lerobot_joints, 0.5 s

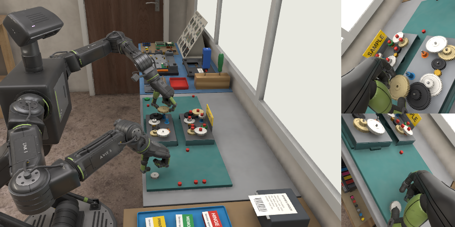R joints 73 74 -69 120 78 -61 17, 442 -267 33, -2 -2 -100, 86 50 -2, 22, tips 17 21 107, 16 73 108, 6 43 74, -10 40 66, -21 39 60. L joints 104 38 -99 109 75 -59 47, 500 68 81, -1 0 -100, -87 50 0, 30, tips 15 -16 110, 15 -78 111, 6 -45 62, -10 -42 56, -21 -41 51. Torso joints 291. Base. Camera 401 -1081 715, 10 87 -49, 99 -10 2
{"right_j1.pos": 72.5, "right_j2.pos": 74.2, "right_j3.pos": -69.3, "right_j4.pos": 120.2, "right_j5.pos": 77.5, "right_j6.pos": -61.4, "right_j7.pos": 16.8, "right_grip.pos": 23, "right_thumb_x.pos": 16.6, "right_thumb_y.pos": 21.2, "right_thumb_z.pos": 106.7, "right_index_x.pos": 16.5, "right_index_y.pos": 72.7, "right_index_z.pos": 108.1, "right_middle_x.pos": 6.3, "right_middle_y.pos": 43.1, "right_middle_z.pos": 74.1, "right_ring_x.pos": -9.9, "right_ring_y.pos": 40.2, "right_ring_z.pos": 66.4, "right_little_x.pos": -21.2, "right_little_y.pos": 38.7, "right_little_z.pos": 60.0, "left_j1.pos": 104.4, "left_j2.pos": 38.4, "left_j3.pos": -98.8, "left_j4.pos": 108.5, "left_j5.pos": 74.9, "left_j6.pos": -59.0, "left_j7.pos": 47.1, "left_grip.pos": 31, "left_thumb_x.pos": 15.0, "left_thumb_y.pos": -16.5, "left_thumb_z.pos": 109.5, "left_index_x.pos": 15.3, "left_index_y.pos": -78.2, "left_index_z.pos": 111.3, "left_middle_x.pos": 6.3, "left_middle_y.pos": -45.1, "left_middle_z.pos": 62.4, "left_ring_x.pos": -9.7, "left_ring_y.pos": -42.5, "left_ring_z.pos": 56.0, "left_little_x.pos": -21.5, "left_little_y.pos": -41.3, "left_little_z.pos": 51.0, "t1.pos": 290.9, "forward.pos": 0.0, "left.pos": 0.0, "turn_left.pos": 0.0}

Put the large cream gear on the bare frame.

{"right_j1.pos": 70.0, "right_j2.pos": 77.3, "right_j3.pos": -69.8, "right_j4.pos": 122.6, "right_j5.pos": 70.1, "right_j6.pos": -59.5, "right_j7.pos": 28.5, "right_grip.pos": 23, "right_thumb_x.pos": 16.6, "right_thumb_y.pos": 21.1, "right_thumb_z.pos": 106.7, "right_index_x.pos": 16.4, "right_index_y.pos": 72.7, "right_index_z.pos": 108.0, "right_middle_x.pos": 6.3, "right_middle_y.pos": 43.1, "right_middle_z.pos": 73.5, "right_ring_x.pos": -10.0, "right_ring_y.pos": 40.2, "right_ring_z.pos": 65.8, "right_little_x.pos": -20.9, "right_little_y.pos": 38.6, "right_little_z.pos": 59.9, "left_j1.pos": 104.4, "left_j2.pos": 38.4, "left_j3.pos": -98.8, "left_j4.pos": 108.4, "left_j5.pos": 74.9, "left_j6.pos": -59.0, "left_j7.pos": 46.9, "left_grip.pos": 16, "left_thumb_x.pos": 15.4, "left_thumb_y.pos": -19.0, "left_thumb_z.pos": 109.8, "left_index_x.pos": 15.6, "left_index_y.pos": -74.8, "left_index_z.pos": 110.8, "left_middle_x.pos": 6.3, "left_middle_y.pos": -44.9, "left_middle_z.pos": 63.1, "left_ring_x.pos": -9.8, "left_ring_y.pos": -42.4, "left_ring_z.pos": 55.9, "left_little_x.pos": -20.8, "left_little_y.pos": -40.4, "left_little_z.pos": 51.7, "t1.pos": 290.9, "forward.pos": 0.1, "left.pos": 0.2, "turn_left.pos": 0.0}
